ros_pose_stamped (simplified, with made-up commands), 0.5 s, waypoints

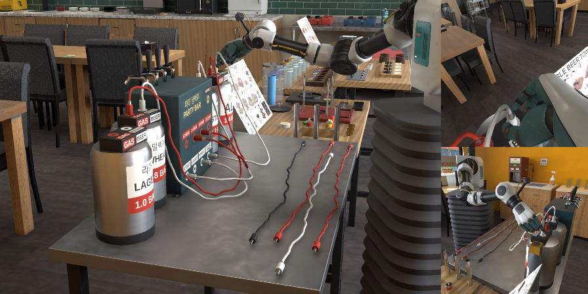R 544 -717 300, 70 11 -71, 18 -98 2, 11, tips 15 28 124, 15 66 125, 7 43 74, -10 40 66, -21 39 60. Base. Camera 726 1391 630, -9 -95 -30, -100 9 0
pose: {position: {x: 0.5437, y: -0.7174, z: 0.2997}, orientation: {x: -0.919, y: -0.084, z: -0.383, w: 0.026}}
gripper: {position: 0.0115}
thumb: {thumb_x: 0.0151, thumb_y: 0.0283, thumb_z: 0.1241}
index: {index_x: 0.0149, index_y: 0.0662, index_z: 0.1253}
middle: {middle_x: 0.0066, middle_y: 0.0434, middle_z: 0.0740}
ring: {ring_x: -0.0098, ring_y: 0.0404, ring_z: 0.0663}
little: {little_x: -0.0214, little_y: 0.0387, little_z: 0.0596}
base: {forward: 0.0000, left: 0.0000, turn_left: 0.000}

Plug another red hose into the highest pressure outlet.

pose: {position: {x: 0.5131, y: -0.6946, z: 0.3392}, orientation: {x: -0.932, y: -0.141, z: -0.332, w: -0.038}}
thumb: {thumb_x: 0.0149, thumb_y: 0.0277, thumb_z: 0.1242}
index: {index_x: 0.0149, index_y: 0.0652, index_z: 0.1252}
middle: {middle_x: 0.0066, middle_y: 0.0433, middle_z: 0.0740}
ring: {ring_x: -0.0098, ring_y: 0.0404, ring_z: 0.0664}
little: {little_x: -0.0213, little_y: 0.0388, little_z: 0.0598}
base: {forward: 0.0001, left: 0.0000, turn_left: 0.000}
